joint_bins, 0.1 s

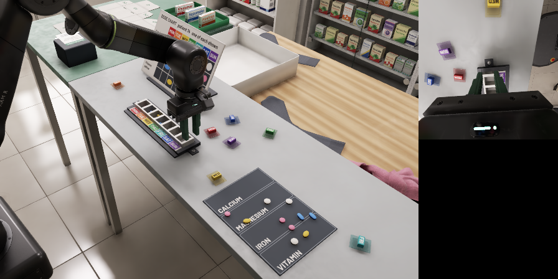R joints 2 49 73 0 59 94, 629 -86 58, 0 0 -100, -99 10 0, 25. Torso joints 461. Base. Camera 80 -722 729, 54 55 -64, 71 -70 -1

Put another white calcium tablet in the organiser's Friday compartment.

136 130 125 128 130 120 59 128 128 128 128
